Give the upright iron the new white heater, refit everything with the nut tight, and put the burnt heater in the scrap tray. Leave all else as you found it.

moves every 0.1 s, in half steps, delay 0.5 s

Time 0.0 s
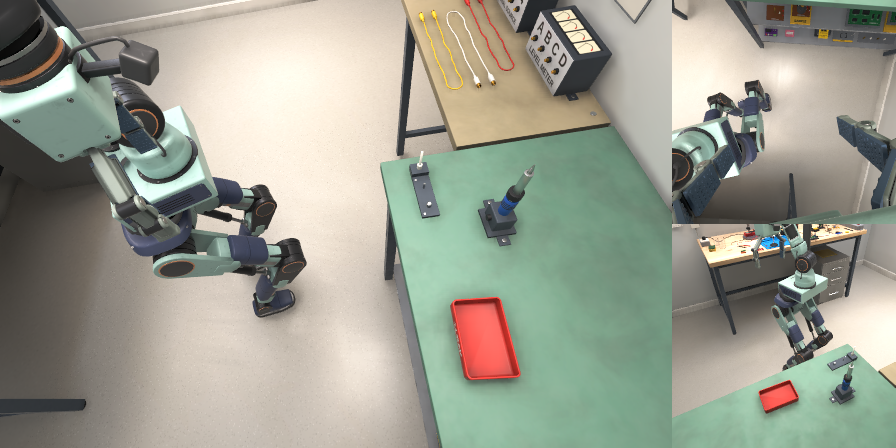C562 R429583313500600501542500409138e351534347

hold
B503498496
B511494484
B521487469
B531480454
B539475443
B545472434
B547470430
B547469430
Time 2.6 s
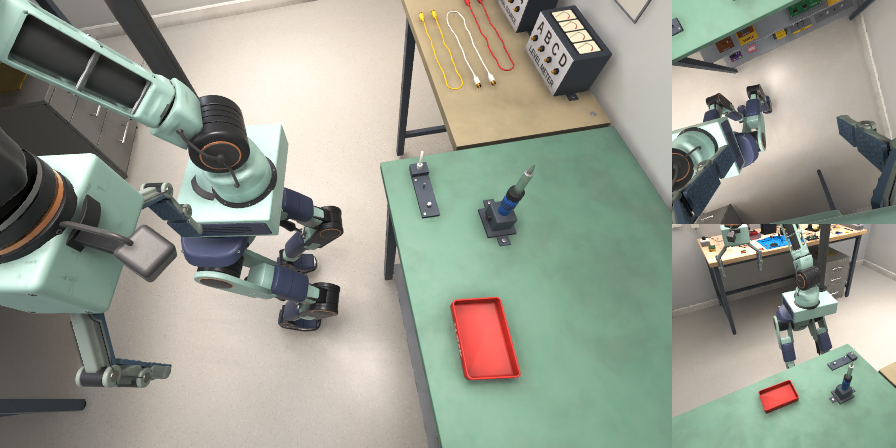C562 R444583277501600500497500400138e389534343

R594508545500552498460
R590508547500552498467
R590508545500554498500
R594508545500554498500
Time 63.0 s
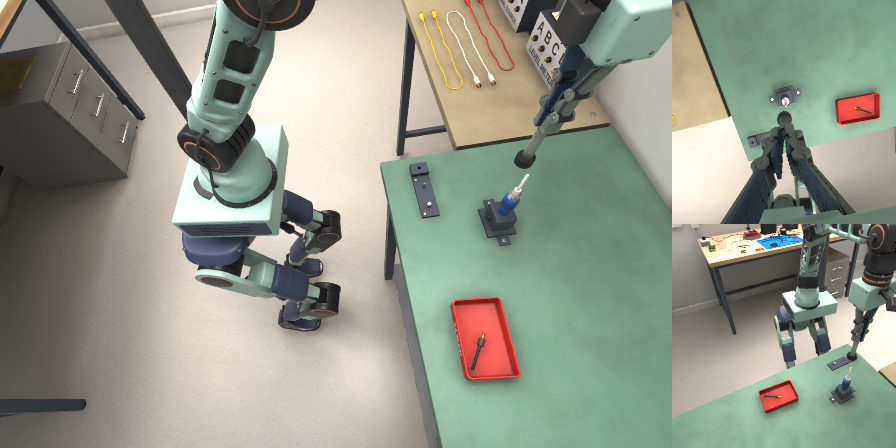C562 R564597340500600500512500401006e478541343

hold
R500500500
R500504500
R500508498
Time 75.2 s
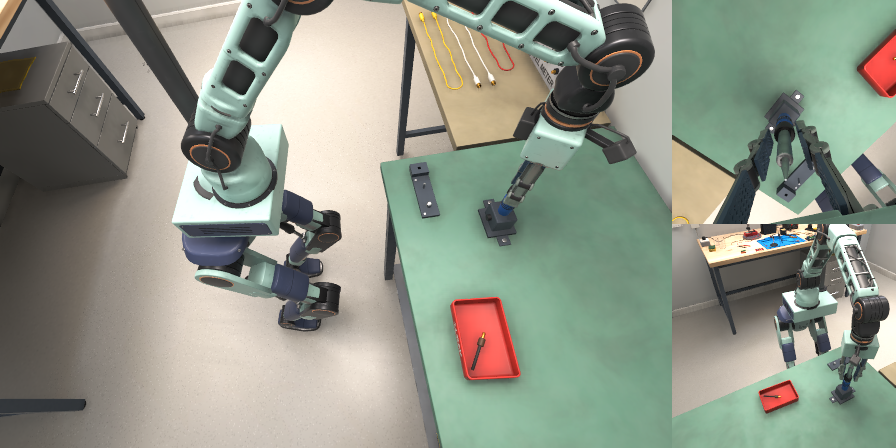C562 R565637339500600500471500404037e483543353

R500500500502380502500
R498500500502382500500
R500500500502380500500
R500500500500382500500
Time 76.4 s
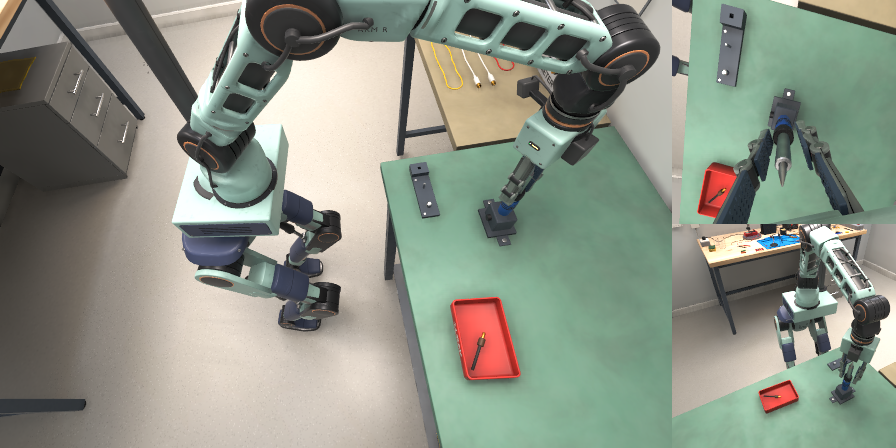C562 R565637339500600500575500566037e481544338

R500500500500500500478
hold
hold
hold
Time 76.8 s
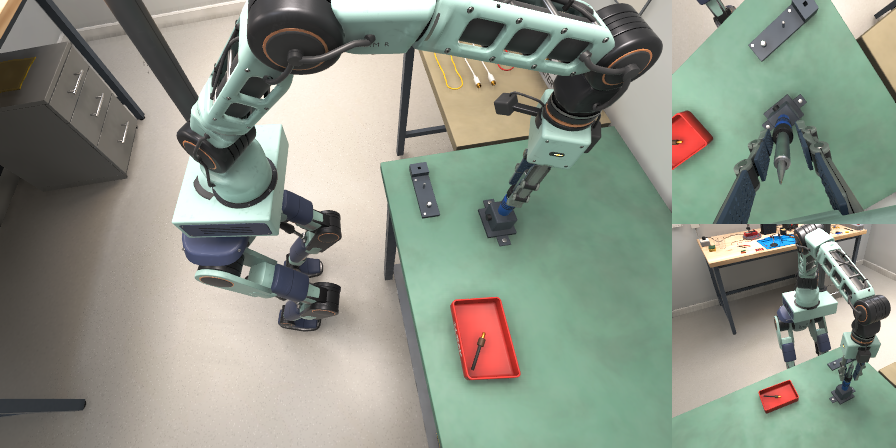C562 R565637339500600500531500595037e481546335

hold
hold
R501500504500508500500
R501500504500550500500
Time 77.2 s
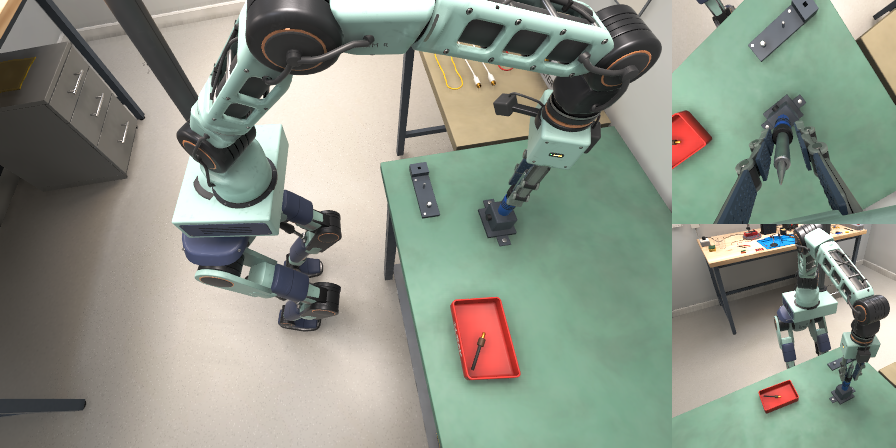C562 R565638339500600500531500595028e480546335

R501500504500596500500
R501500504500616500500
R501500504500620500500
R500500502498620500500
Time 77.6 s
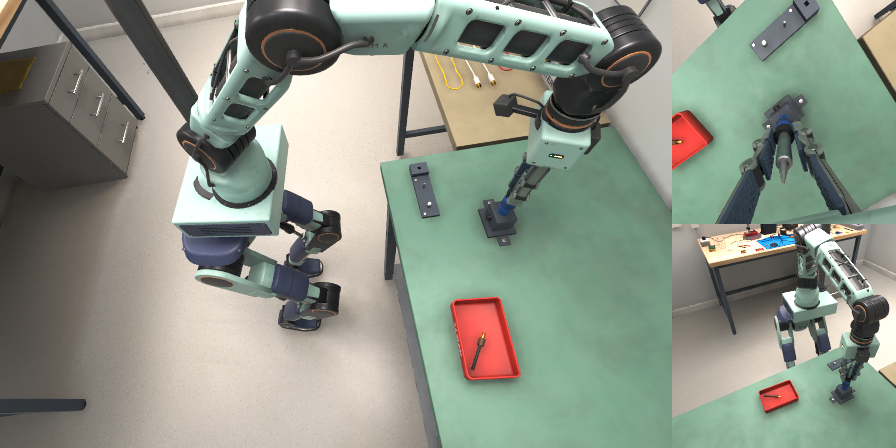C562 R565638339500600500531500595027e480546335

R500500502498620500500
R500500502498620500500
R498500502498620500500
R498500502498620500500
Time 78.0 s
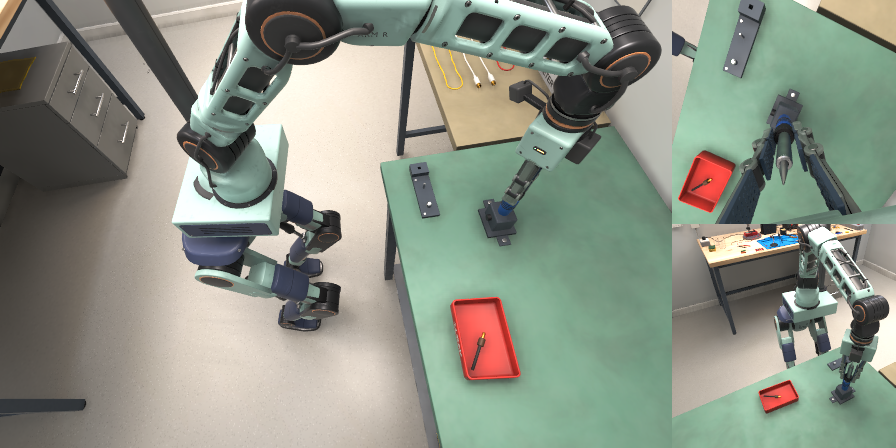C562 R565638339500600501585500553027e481544340

R498500502500618500500
R498500502498618500500
R498500502498620500500
R498500502498620500500
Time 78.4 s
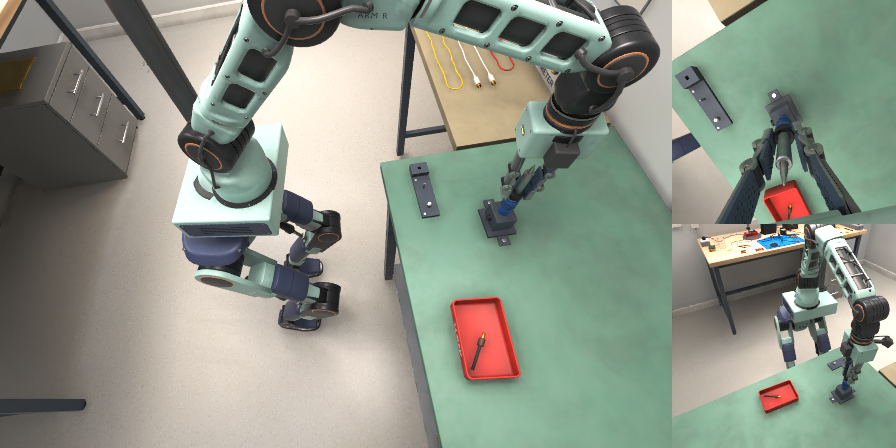C562 R565638339500600500594500466027e482543346

R497500505498620500500
R497500505498620498500
R497500505498620500500
R499500504498620500500
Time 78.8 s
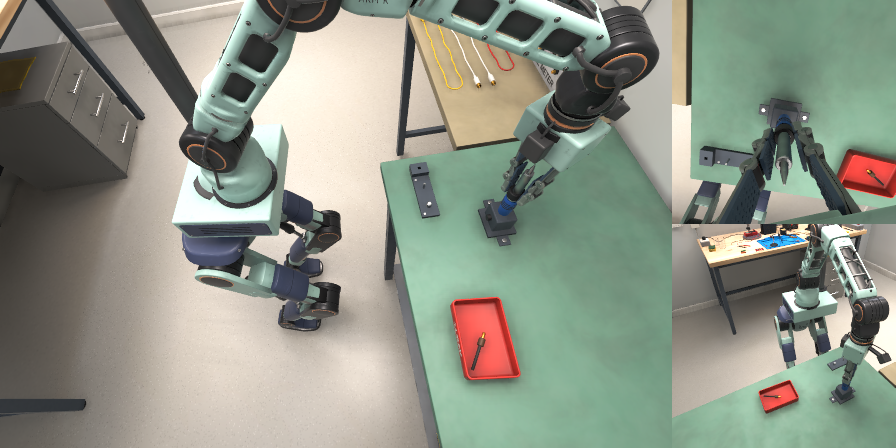C562 R566638339499600500533501406027e483543351

R499498504500620500500
R499498504500620500500
R499498504500620500500
R499498506500618500500
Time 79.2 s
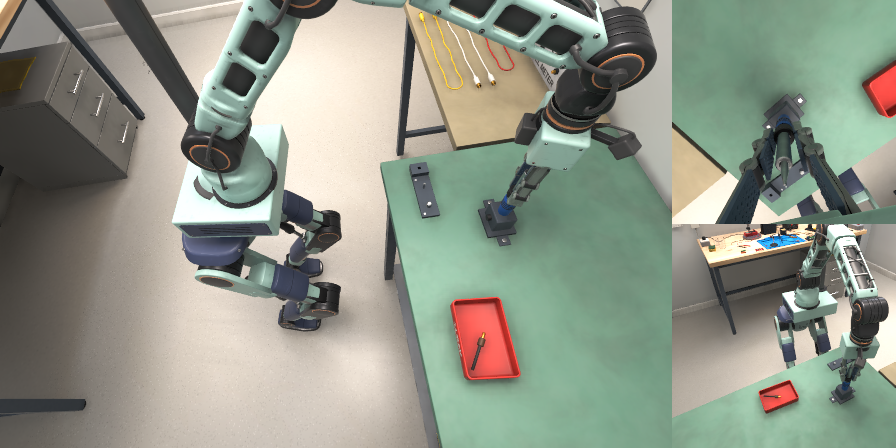C562 R565638339501600500446500416027e483543356

R499498506500620500500
R499498506500620500500
R499498504500618500500
R499498504500618500500
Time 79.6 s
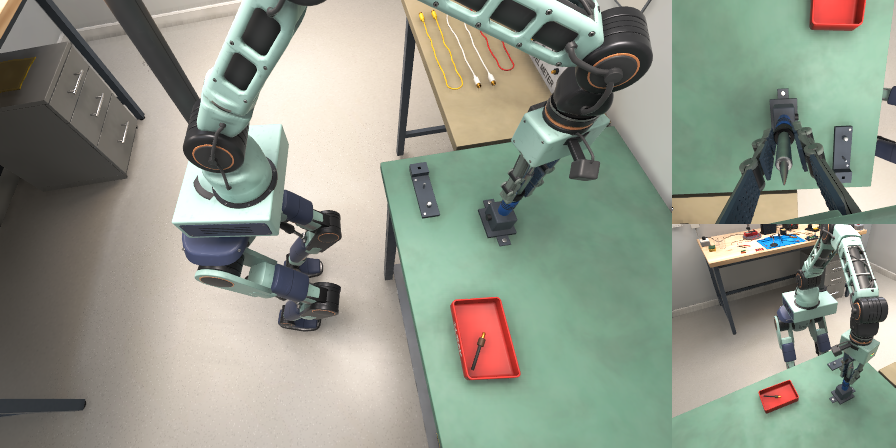C562 R565638339500600500402500479027e484543360

R501498504500620500500
R501498504498620500500
R501498504498612500510
R501498504498570500500
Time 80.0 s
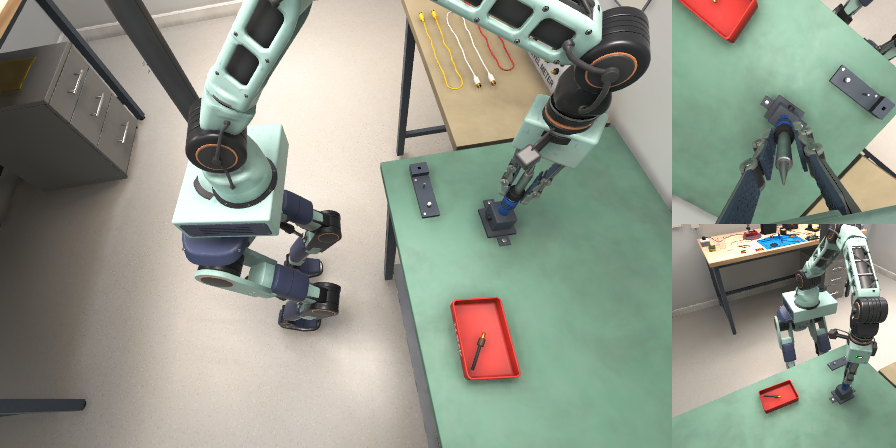C562 R565638339500600500430500571027e486545367

hold
hold
R500500498500492500500
R498500500500450500500
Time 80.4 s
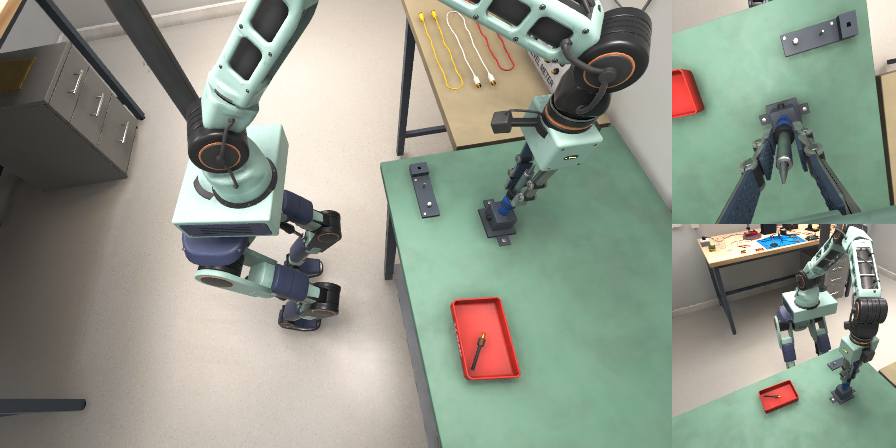C562 R565638339500600501512499599027e487547373

R498500500500406500500
R500500498500384500500
R502500498502380500500
R500500500502380502500
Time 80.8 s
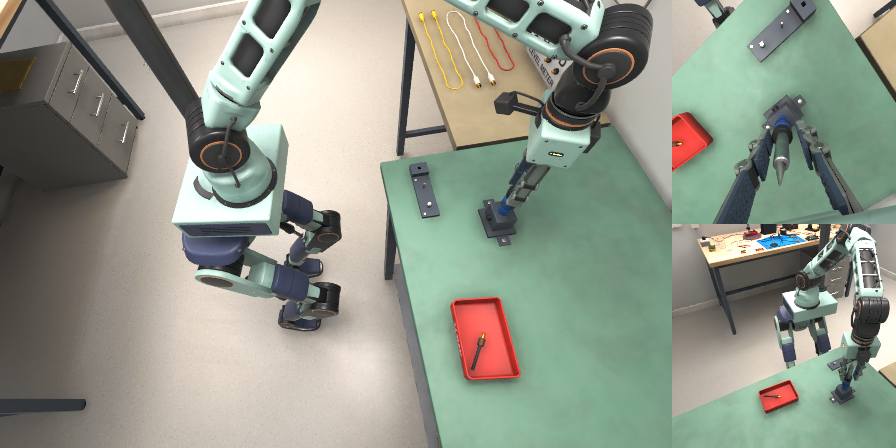C562 R565638339499600500531500595037e488548374

R500500500500382500500
R500500500500382500500
R500500500500380502500
R500500500500380502500
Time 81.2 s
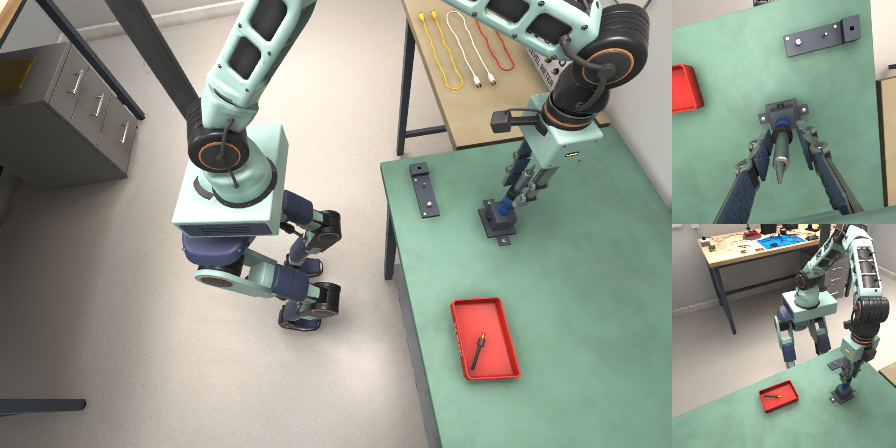C562 R565638339500600500463500593037e486545368

R500500500502380500500
R500500500502380500500
R500500498502380502500
R500500500500380502500
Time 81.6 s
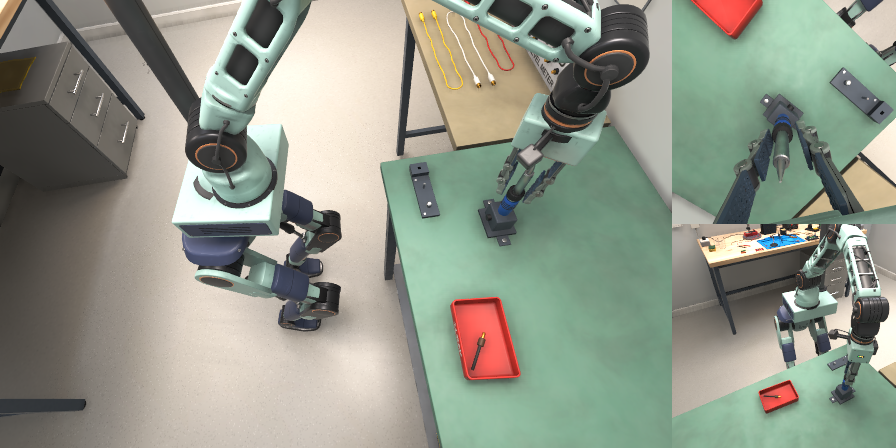C562 R565638339500600500404500530037e485544363

R500500500500382500500
R500500500502382500500
R500500500502380502500
R500502500500382500500
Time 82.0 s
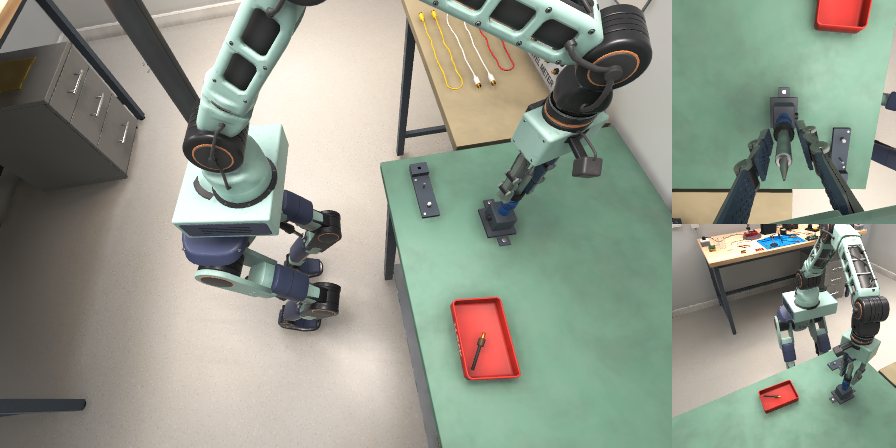C562 R565638339500600500418500443037e483543357

R500502500500380500500
R500500500500380500500
R500500500500382502500
R500500502500380502500
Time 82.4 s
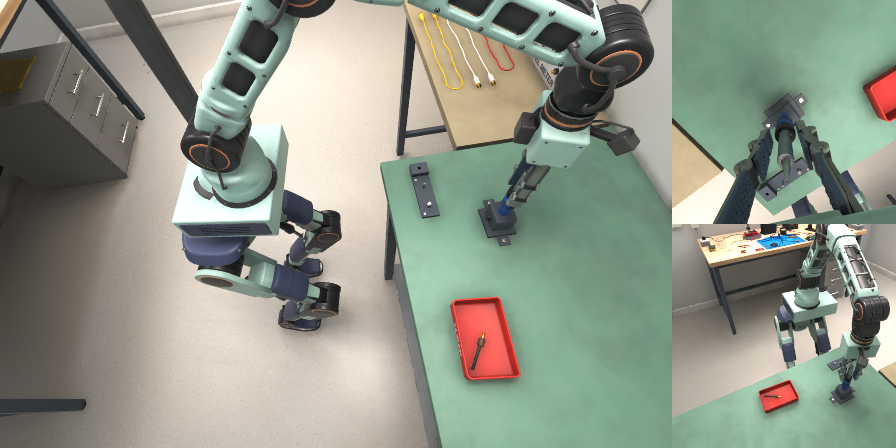C562 R565638339500600500493500400037e482543352

R500500500502380500500
R500500500502382500500
R500500500500380500500
R500500500500382500500
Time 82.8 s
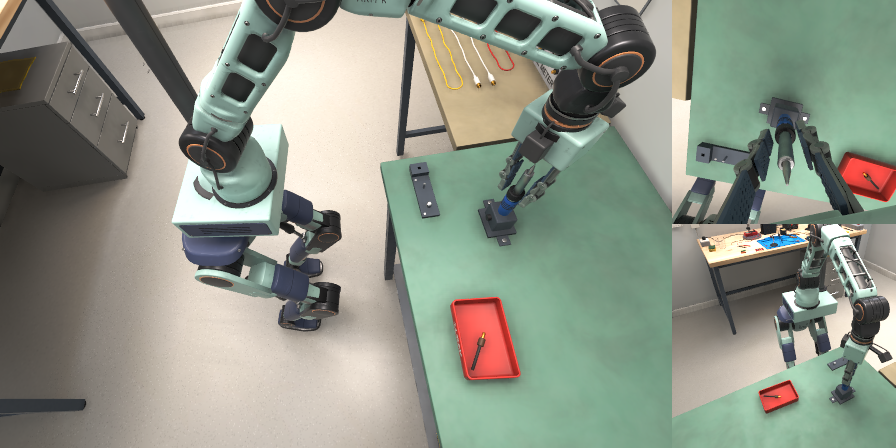C562 R565638339500600500574500433037e482543347

R500500500500380502500
R500500500500380502500
R500502500502388500500
R500500500502430500500
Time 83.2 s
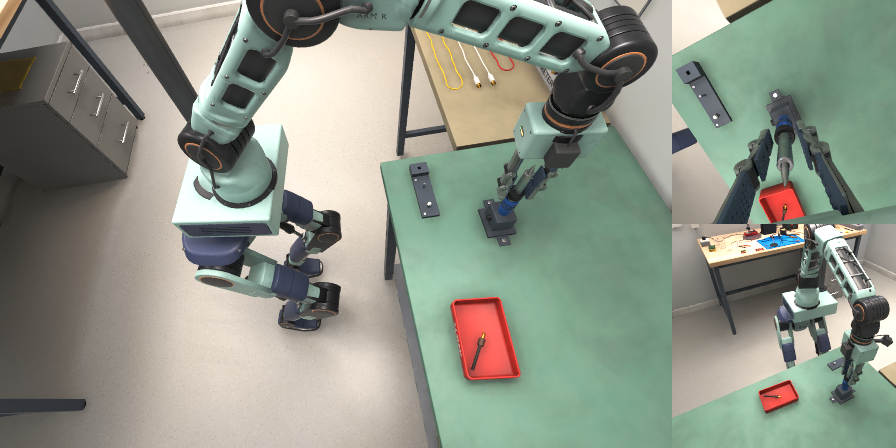C562 R565638339500600500600500505037e481544343

hold
hold
hold
R500500498500500500500
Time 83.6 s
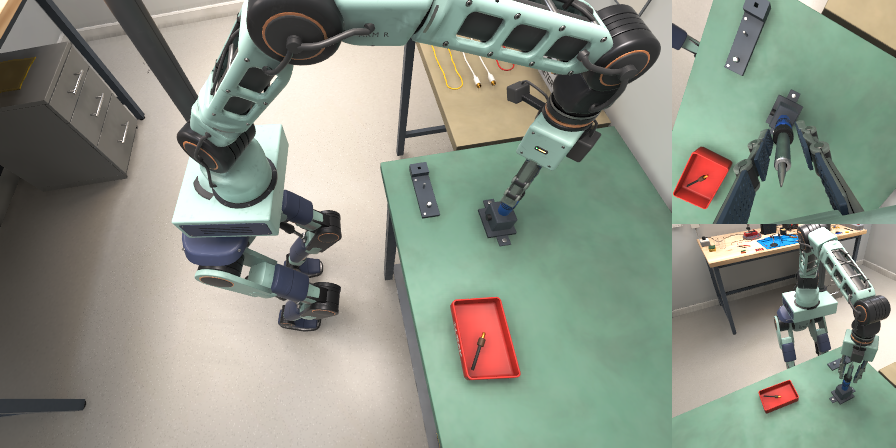C562 R565638339499600500550500587037e481545336

hold
R500500500500500500478
hold
hold
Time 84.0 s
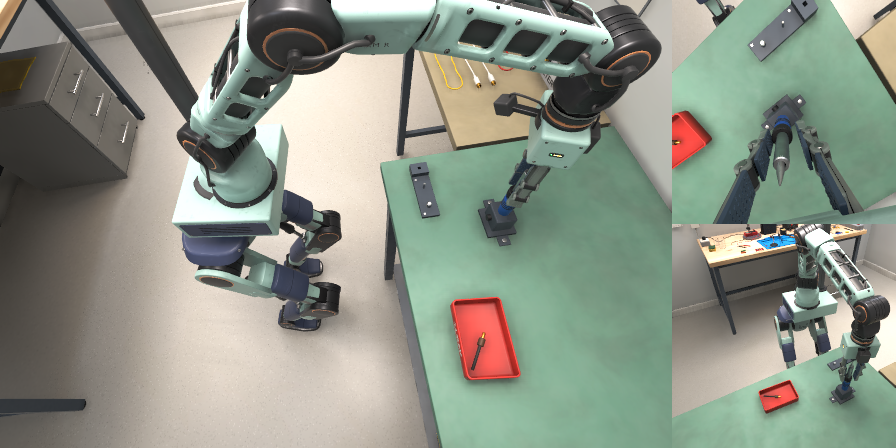C562 R565638339500600500531500595037e481546335

hold
hold
hold
R501500504500526500500
R501500504500570500500
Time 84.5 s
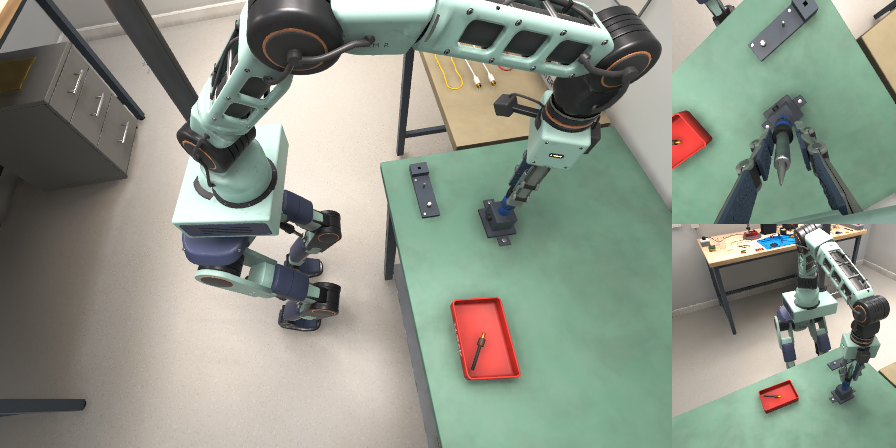C562 R565638339500600500531500595028e481546335

R501500504500600500500
R501500504500610498500
R501500504500612498500
R501500504500614500500
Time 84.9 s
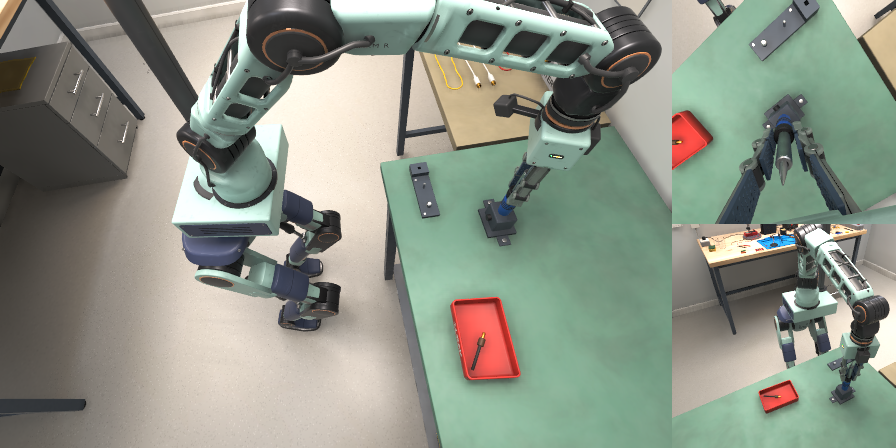C562 R565638339500600500531500595027e481546335

R501500504500614500500
R499500504498614500500
R499500504498612500500
R498500502500612500500
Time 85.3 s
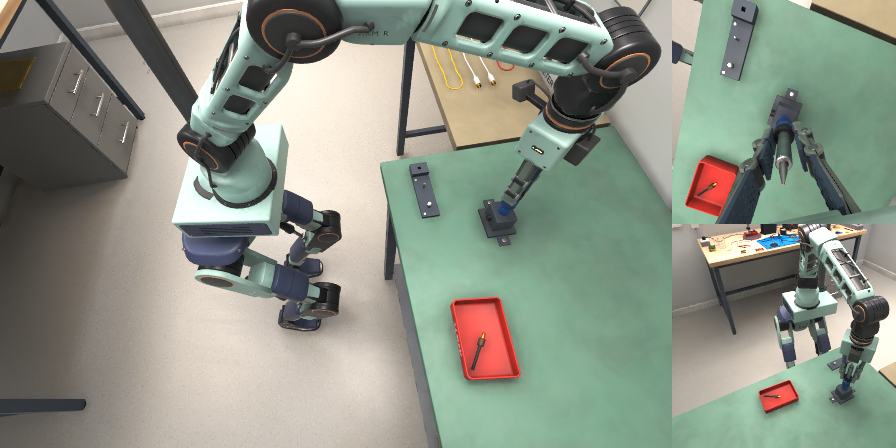C562 R565638339500600500587500549027e481544340

R498500502500614500500
R499500504500612498500
R499500504498612498500
R499500504498612500500
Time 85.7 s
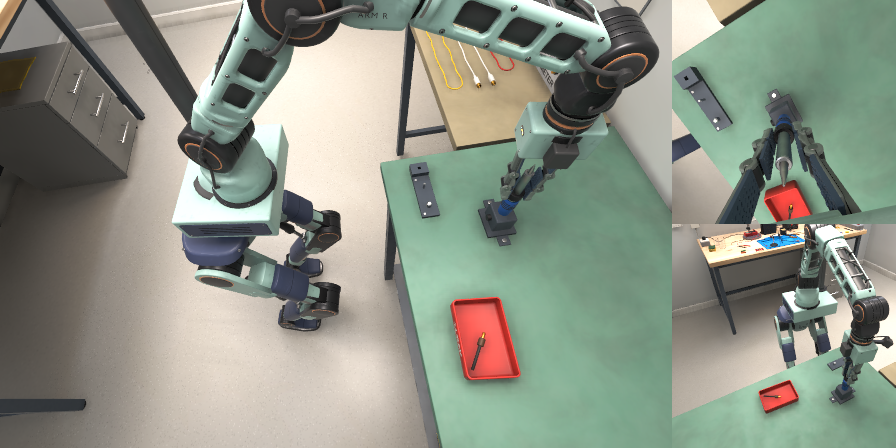C562 R565638339500600500597500477027e481543344

R499500504498612500500
R499500504498614500500
R499500504498612500500
R499500504498612500500
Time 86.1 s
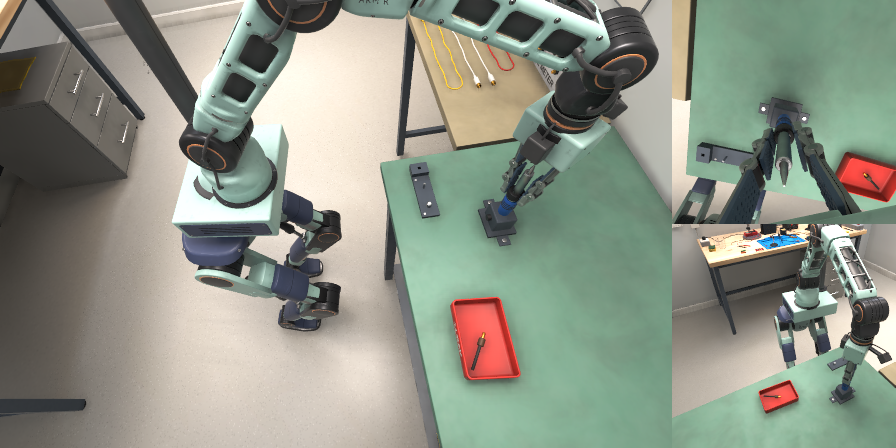C562 R565638339500600501548501412027e482543349

R499500504498612500500
R499500504498612500500
R499500504498612500500
R499500504498612500500
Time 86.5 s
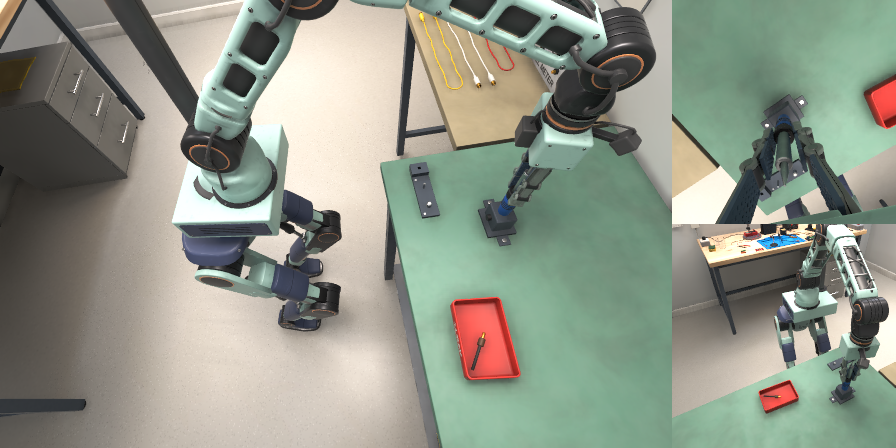C562 R565638339500600500467500406027e483543354

R499500504500614500500
R499500504500614500500
R499500504500612500500
R499500504500612500500
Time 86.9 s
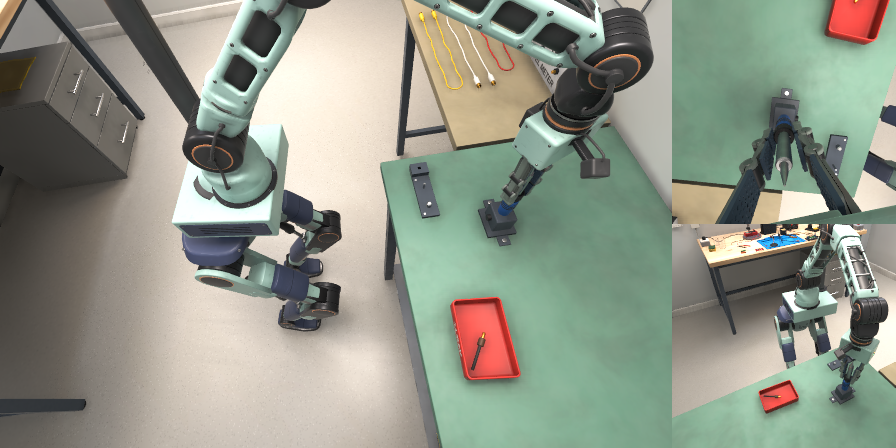C562 R565638339500600500408500461027e484543359

R499498504498610500500
R499498504498604500500
R499498504498594498500
R499498504498584498500
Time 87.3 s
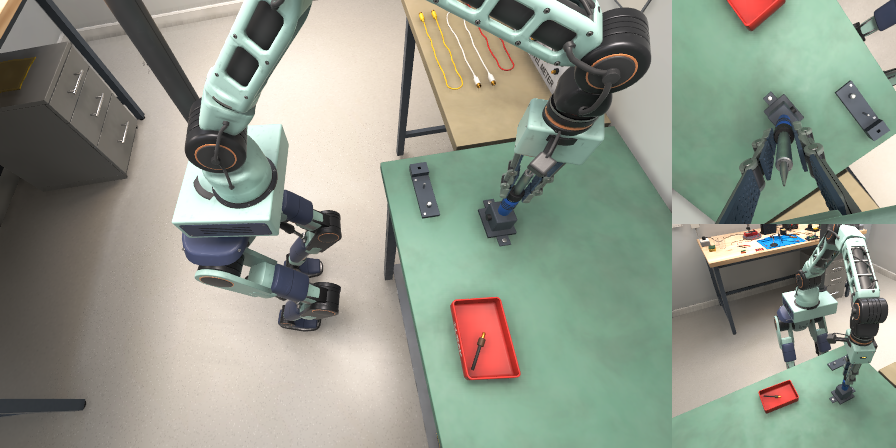C562 R565638339500600500410500543027e485544364

R499498504498574500500
R499498504500566500500
R499500504500554500500e511514531
R499500504500544500500e521532558
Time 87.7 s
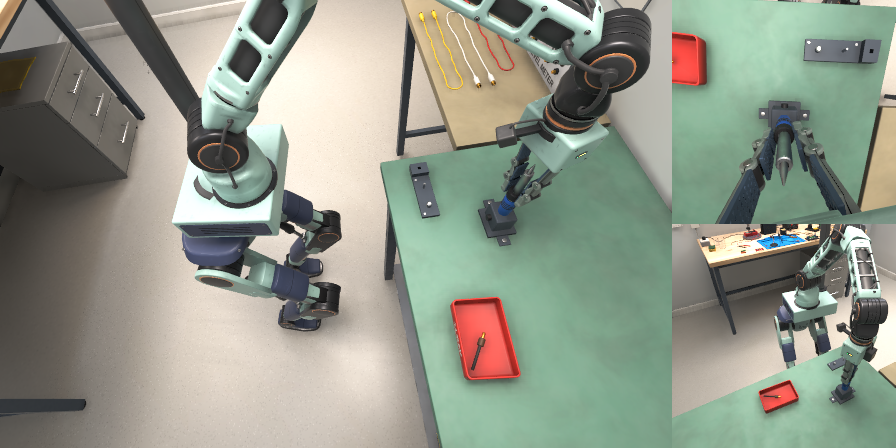C562 R565638339500600501477499597027e487546370

R501498504498532500500e523536559
R503498504498516500500
hold
hold
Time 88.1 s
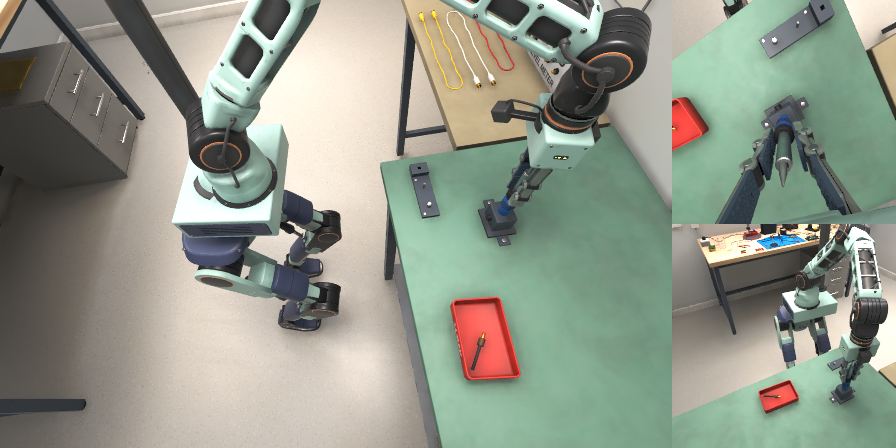C562 R565638339500600500523500597028e487547373

R500500500500500500500
hold
hold
hold
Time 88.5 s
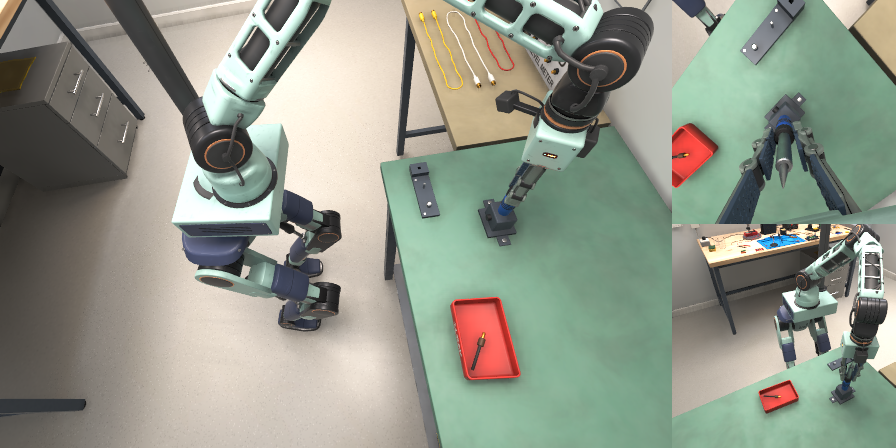C562 R565638339500600500543500590027e491553382

R500500500500500500510
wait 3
R500496500500496500533
R500486502500488500500
R500472502500478500500
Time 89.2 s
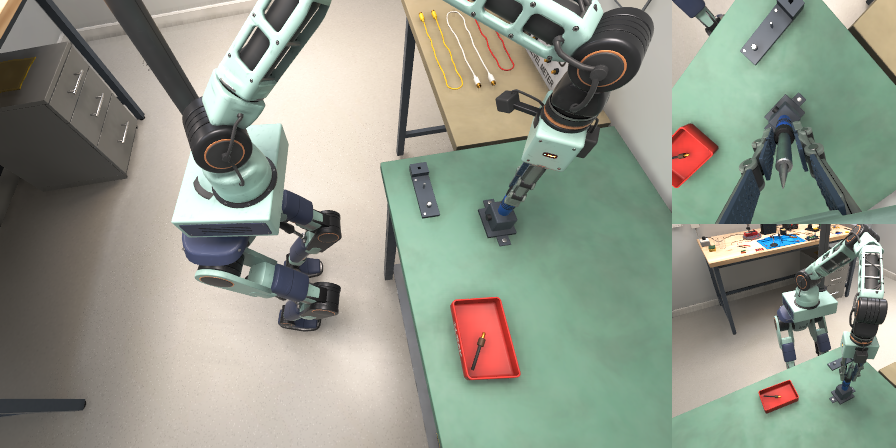C562 R565638339500600500543500590031e491553382

R500454502500474500500
R502434500500474500500
R500416500500474500500
R500406500500474500500
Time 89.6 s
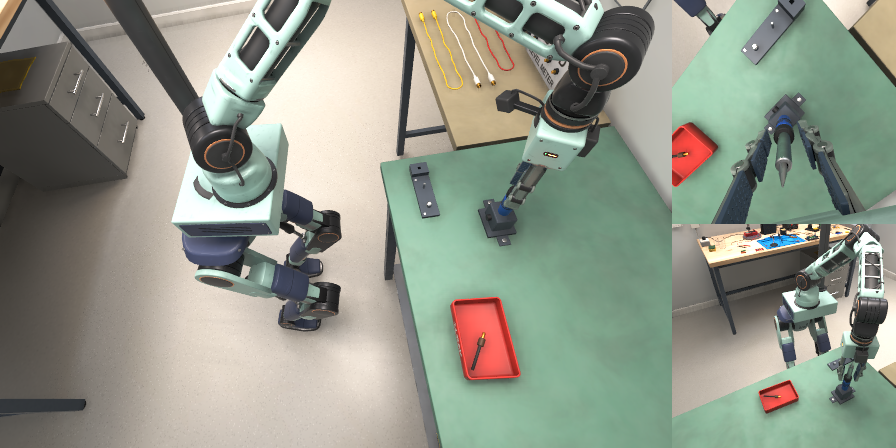C562 R565638339500600500541500591048e491552382

R496400501500474502500
R488404502500474502500
R468412505502474500500
R453426507502474500500
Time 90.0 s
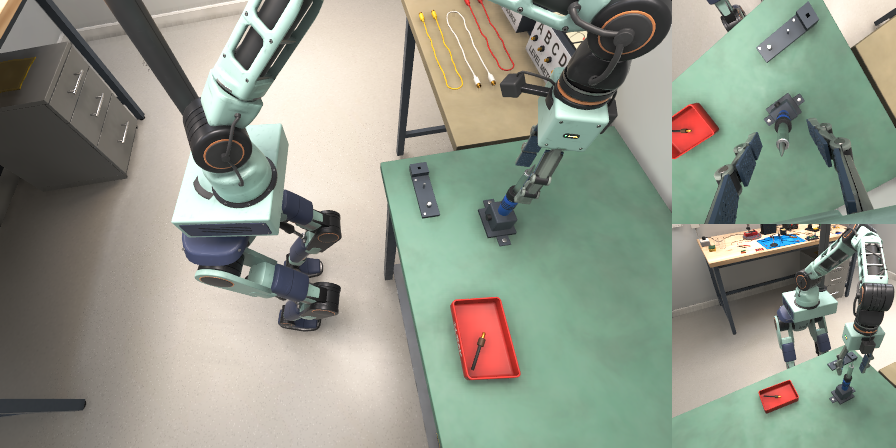C562 R565626339500600500523500597070e488549380

R442446506500474500500
R451466507500474502500
R464480505500474502500
R480490503500478502500
